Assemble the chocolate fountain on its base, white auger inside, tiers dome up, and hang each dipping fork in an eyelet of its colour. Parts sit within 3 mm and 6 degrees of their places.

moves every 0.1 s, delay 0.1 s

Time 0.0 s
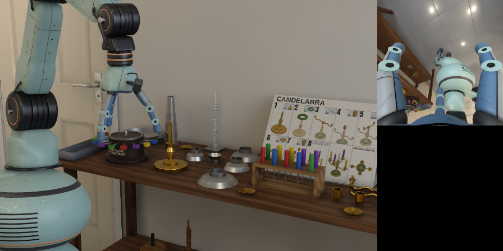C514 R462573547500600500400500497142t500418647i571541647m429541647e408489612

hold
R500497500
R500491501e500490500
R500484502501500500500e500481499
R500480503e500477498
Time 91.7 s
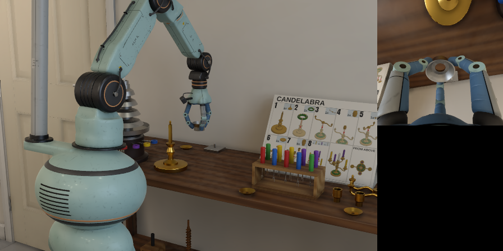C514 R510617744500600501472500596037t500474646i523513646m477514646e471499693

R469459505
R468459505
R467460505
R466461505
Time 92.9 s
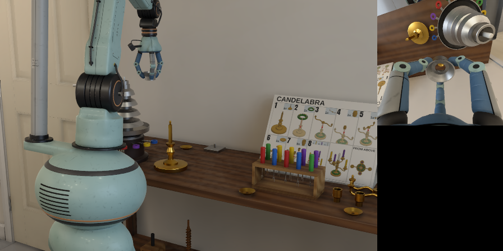C514 R463571750500600501473499596037t500474646i523513646m477514646e443480671

R455484507
R458491506500500500500
R465498505
R479501503
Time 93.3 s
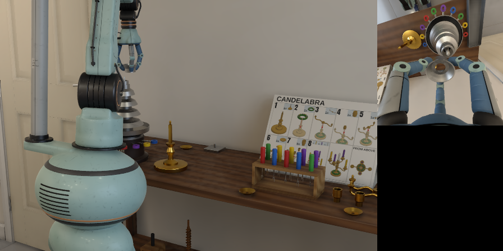C514 R442563753501600501473500596037t500474646i523513646m477514646e439479669

R490501502
hold
hold
R500500500
hold
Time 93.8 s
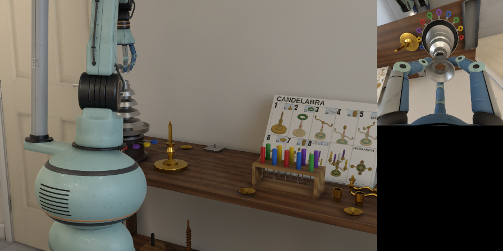C514 R438564754500600501473499596037t500474646i523513646m477514646e438479670

Rt500509497i487493494m512492495
hold
hold
R500504500
R500509500
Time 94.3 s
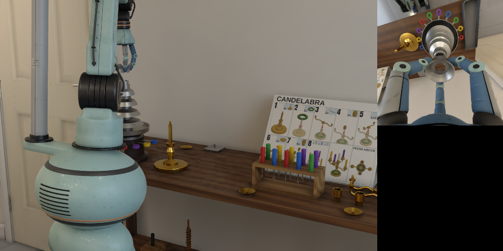C514 R438564754500600501473499596037t500474646i523513646m476513646e438479670

R500515499500500501500
R500519499
R500518500
R500514500
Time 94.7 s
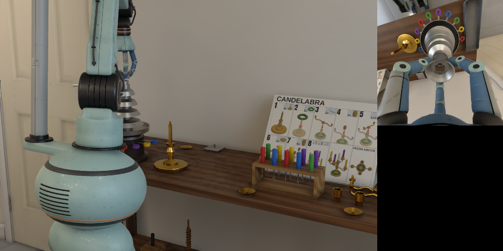C514 R438571754499600501473499596037t500474646i523513646m476513646e438479671

R500510500i489494495
R500507500
R500503500
hold
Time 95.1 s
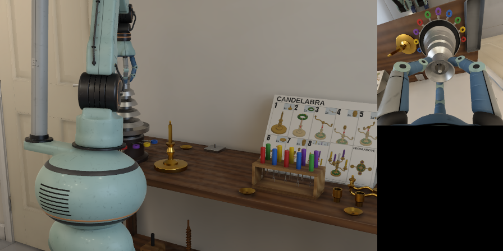C514 R438575754499600501473499596037t500474646i523513646m476513646e438480673

hold
Rt500505498i494497498m506496498
Rt500501500i499500500m501500500
Rt500498500i502501500m498501500
Rt500496500i503502500m497502500
Rt500489500i509505500m491505500
Rt500486500i512507500m488507500
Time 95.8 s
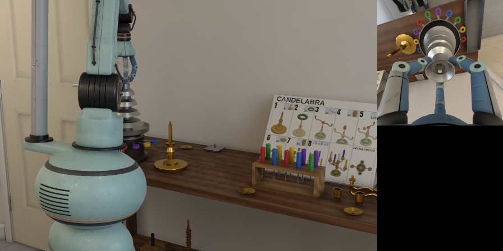C514 R438575754499600501473499596042t500472646i525514646m474514646e438480673

Rm491506500
Rt500495500i505503500
Rm499501500
hold
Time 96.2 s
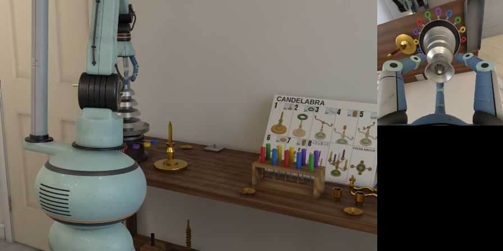C514 R438575754499600501473499596067t500458647i536521646m464521646e438480673

hold
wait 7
R500498500
R500495500
R501488499
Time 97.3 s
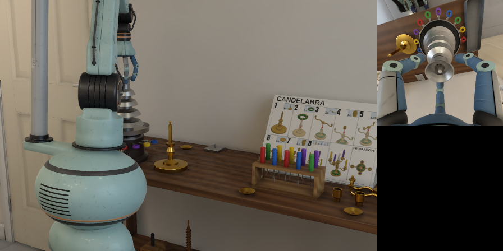C514 R438574754499600501473499596068t500458647i536521646m464521646e438480673

R503478498
R513475493t500512500i490494500m510494500
R528479484
R539487477t500512500i490494500m510494500
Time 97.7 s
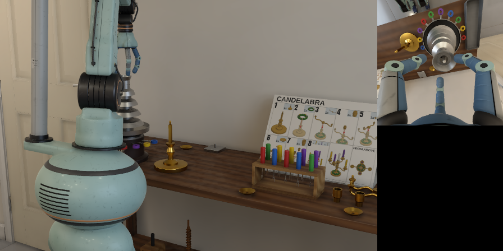C514 R440567753499600501473499596063t500461647i534520646m466520646e439479669

R544495475t500511500i490494500m510494500
R545501474t500505500m504498500
R546504474t500505500i496498500m504498500
R545507475499501499500t500501500i499500500
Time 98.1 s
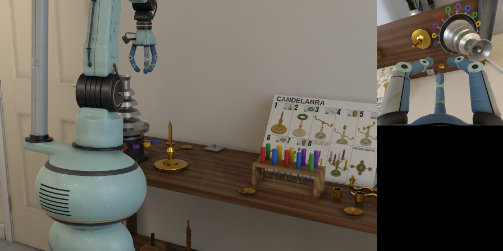C514 R461564740499600501473499596034t500476647i521512646m478513647e440477660

R545510475t500505498i496498498m506496498
R546512474t500501500i498499500m502498500
R545514474t500503499i496498499m504498499
R545515475t500506498i493496497m507496497
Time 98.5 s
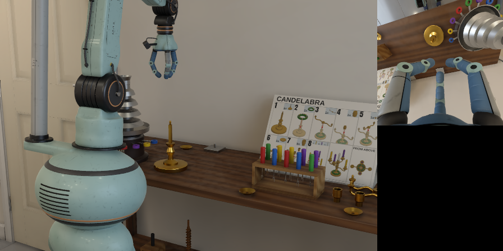C514 R481568729499600501474499597027t500479646i518511646m481511646e441476658

R544516476t500499501i501500501m499501501
R544518476
R544519475500501499500
R543519476i502501501
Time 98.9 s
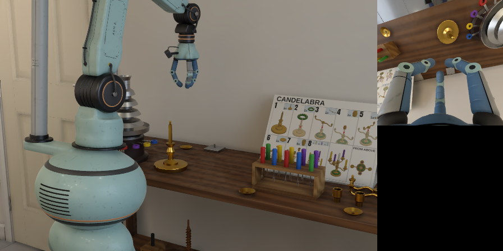C514 R501575718499600501474499597026t500479647i518510646m482511646e446477660

R543520476
R543521476
R543522476
R543523477
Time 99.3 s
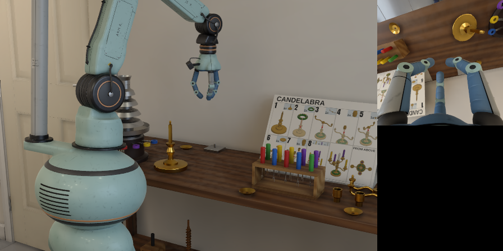C514 R520584707499600501475499597028t500478647i519511647m481511647e455480664

R542524477
R542524478
R542525477
R541525478500501499500
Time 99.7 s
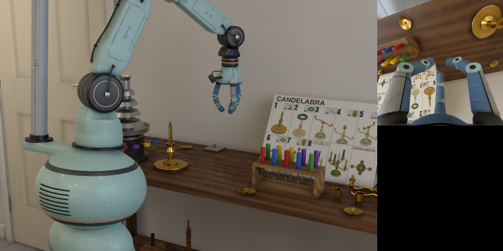C514 R538594697499600501475499597028t500478647i519511647m481511647e469486667

R541526477
R541527477
R541527478
R536525481
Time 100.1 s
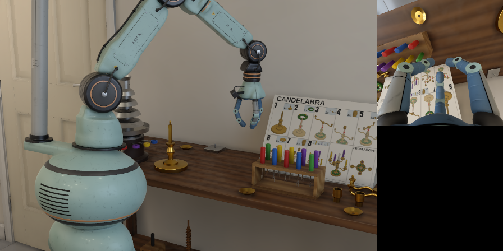C514 R556606687499600501475499597028t500478647i519511647m481511647e485494667

R531522483
R522516488
R512509493
R505504498
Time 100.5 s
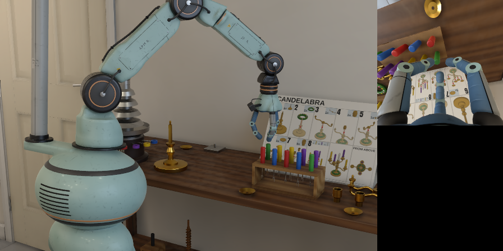C514 R568614680499600501476499597028t500478647i519511647m481511647e497504665

hold
R500500500
hold
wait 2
R500502500
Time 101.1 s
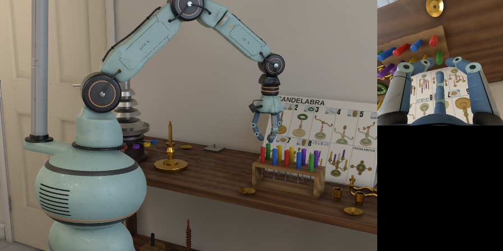C514 R569614680500600500476499597028t500478647i519511647m481511647e498504665

R500505500t500506500i495497500m506497500
R501511500i491495500m510494500
R501514499t500506500i495498500m505497500
R501512499t500506500i495497500m505497500
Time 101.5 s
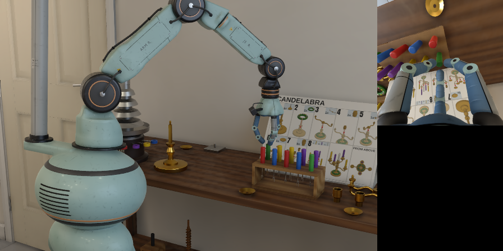C514 R569617680500600500476500597019t500483647i515509647m485509647e499506665

R500507500t500504498i496497497m505497497
Rt500509495i488493493m512493493
Rt500513492i482490488m518490488
hold
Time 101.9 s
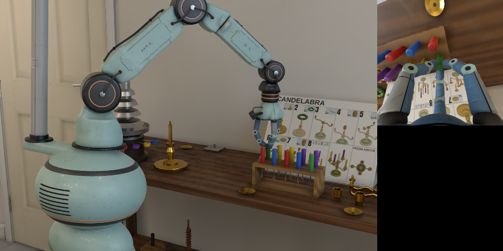C514 R569620680500600500476499597010t500486646i512507646m489506646e500507665

Rt500513493i482490489m518490489
hold
R500497500
R500493500
R501481500
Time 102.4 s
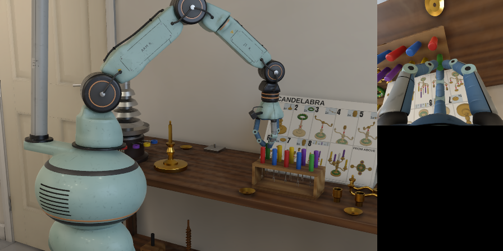C514 R569620680500600500476499597009t500487646i511507646m489506646e500507665

R500468500
R494458501
R486455502
R474459505500499500500
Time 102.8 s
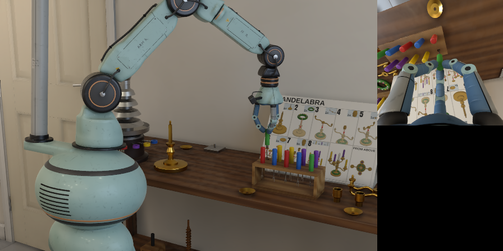C514 R567605680500600501476500597009t500487646i511507646m489506646e495501664

R464466509500498500500
R457473511
R453477512499498501500
R452480512
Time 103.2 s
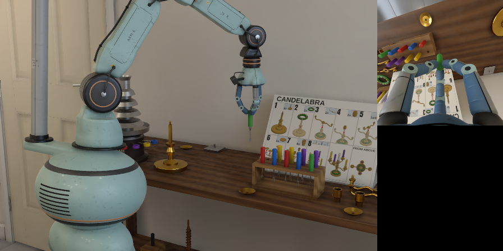C514 R554592683501600501474500597009t500487646i511507646m489506646e479489663

R451482513500498501500
R451484513500498501500
R450484514500498501500
R451486515500497501500
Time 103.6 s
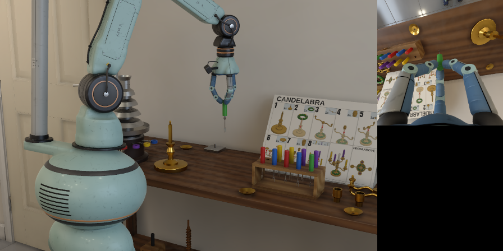C514 R532584689501600500471500596009t500487646i511507646m489506646e460481661

R450487516500497501500
R451488516500498501500
R451488517500498501500m518491489
R451490518500498501500
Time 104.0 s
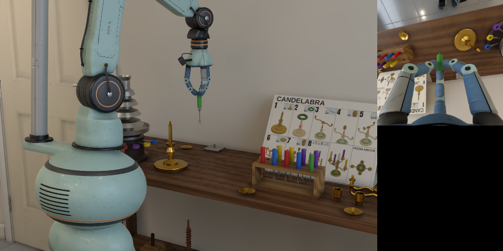C514 R507577696501600500467501594009t500487646i511507646m489506646e444476655

R451491518500497501500
R451491519501497501500
R451492520501498501500
R450493521500498501500
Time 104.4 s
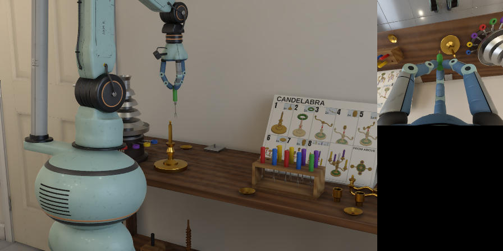C514 R486573704501600500464500593009t500487646i511507646m490506646e433475646

R451494522500497501500
R451496523500497502500
R452497523500498502500
R453498524501498501500
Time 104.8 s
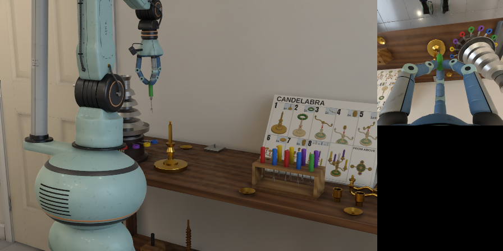C514 R464571714501600499460501592009t500487646i511507646m490506646e433475640

R452500525501497501500
R453502526500497501500
R453504528500498501500i481491488
R453506529501498501500
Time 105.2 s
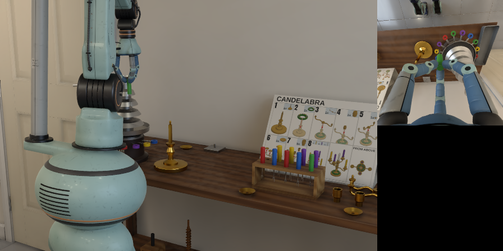C514 R443571724501600499457501590009t500487646i511507646m490506646e437475643

R454509530501498501500
R456513531500498501500
R458517531500498501500
R461523531501498501500
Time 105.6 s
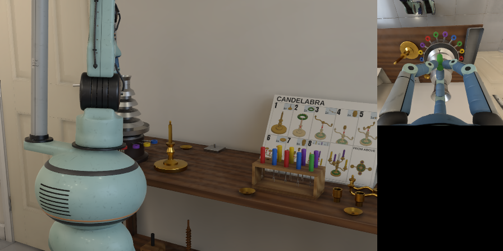C514 R424575737501600499454501589009t500487646i511507646m489506646e437476657

R465529529501498501500
R471537526500498501500
R477542523500498501500m519491488
R485540516
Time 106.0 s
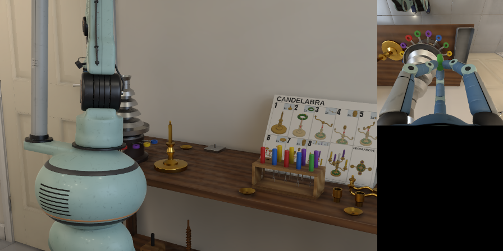C514 R410589748501600499452501587009t500487646i511507646m489506646e432481675

R493536509501499501500
R497524504
R499512502
hold
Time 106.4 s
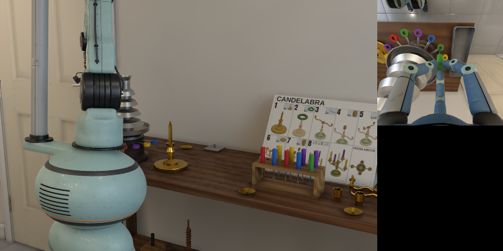C514 R407602752500600500450500587009t500487646i511507646m490507646e428486687

R500501500
hold
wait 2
R499502501
R499505502
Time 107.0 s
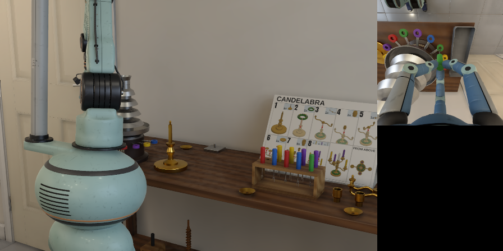C514 R407602752500600500450500587009t500487646i511507646m490507646e428486687

R499510502
R499515501
R500523500501500501500
R501528499
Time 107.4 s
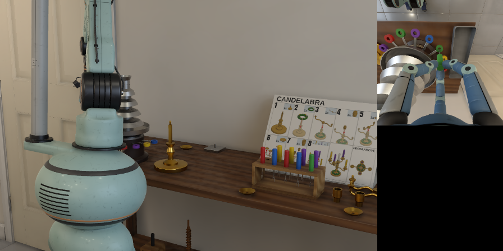C514 R406607753500600500450500587009t500487646i511507646m490507646e427488690

R502527499501500501500
R501522499
R501515499
R500509499
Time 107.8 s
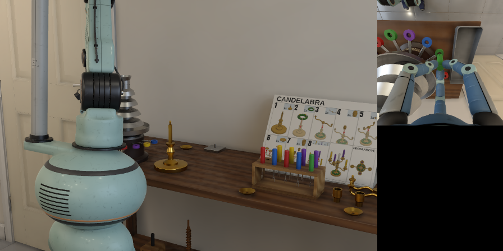C514 R407618753498600501450498587009t500487646i511507646m490507646e426492696

R500504500
hold
R500500500
hold
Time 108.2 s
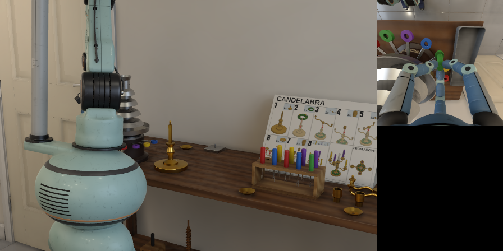C514 R407620752498600501450498587009t500487646i511507646m490507646e426493697

Rt500509496i486492492m515494492
Rt500503499i495497498m505498498
Rt500499500i501501500m499500500
Rt500497500i502502500m497501500
Rt500495499i504503499m496502499
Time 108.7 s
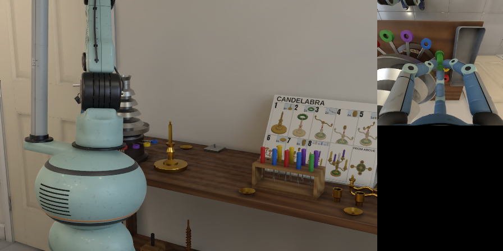C514 R407620752498600501450498587012t500486646i512507646m489507647e426493697

hold
Rt500498500i503501500m496502500
Rt500499501
Rt500499501m498501501
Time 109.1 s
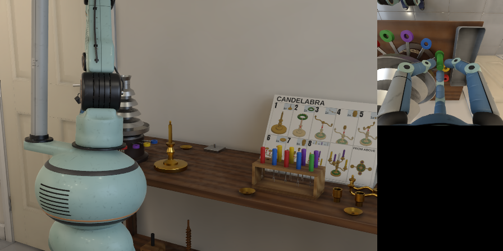C514 R407620752498600501450498587021t500481645i516510646m485509646e426493697

R500499500i501501501
Rt500499500
R500497500
R500492500t500498500i502501500m498501500
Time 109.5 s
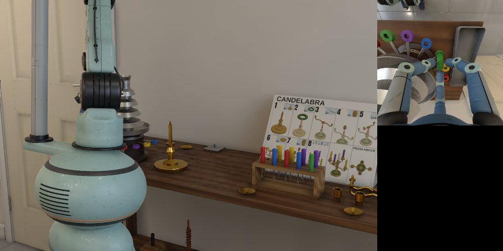C514 R407620752498600501450498587024t500480646i517510646m483510647e426492697

R500479498
R502467496
R506458489500501500500
R510454481500502500500
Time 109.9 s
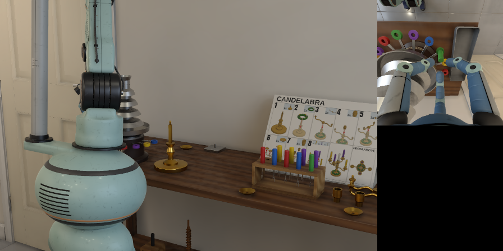C514 R407609751498600502451498587027t500478646i519511646m481511647e427488691

R516459472500502500500
R523466464499502500500
R529477461
R533486460499502500500
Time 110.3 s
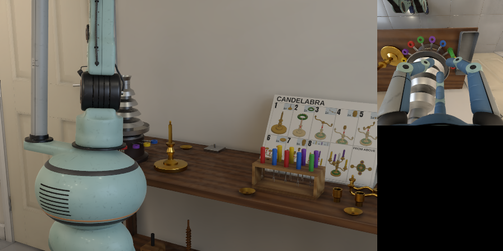C514 R416592738498600502453497588028t500478646i519511646m481511647e433479671

R537493460499502499500
R540497461499502499500
R542501462499503499500
R544503464
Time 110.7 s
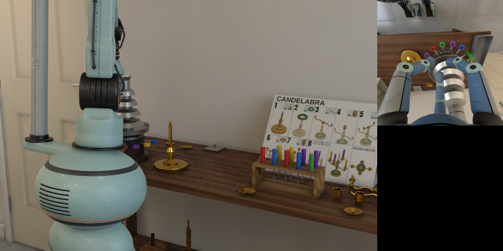C514 R432589720498600502456497590028t500478646i519511646m481511647e438475651

R545505466499502499500
R546507468499503499500
R547508471499503499500
R549509472499502499500
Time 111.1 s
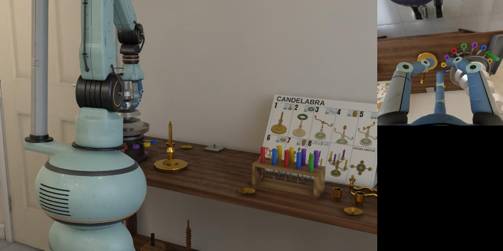C514 R452591706498600502459498591028t500478646i519511646m481511647e435475640

R549510473499502499500
R550511474499503499500
R550511477
R551511478499502498500
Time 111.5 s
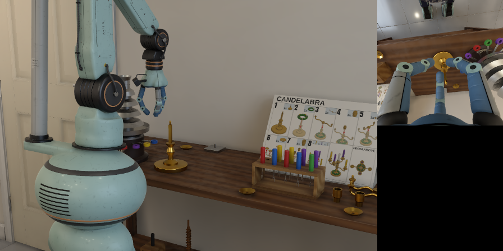C514 R473596694498600501462498593028t500478646i519511646m481511647e432475643

R553511479500503498500
R553512479
R554512481499502499500
R554512482499503499500
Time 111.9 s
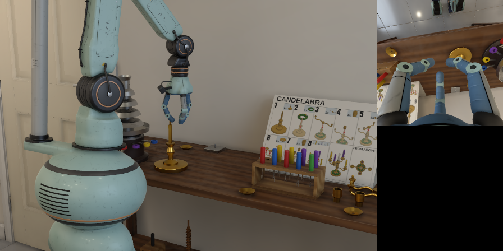C514 R495600685498600502465498594028t500478646i519511646m481511647e441476653

R554512483499503498500
R554512484499502498500
R554512485499502499500
R555513486499502499500
